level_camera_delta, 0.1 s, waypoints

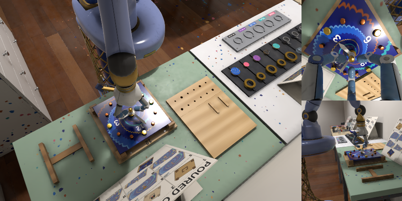R -68 630 332, 0 100 0, 63 0 77, 29, tips 0 -23 132, 19 11 132, -20 11 132. Base. Camera 715, 1 86 50, 100 -1 0

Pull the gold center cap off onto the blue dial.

R498464516500498499520t500490502i509505501m492505501 B500501500
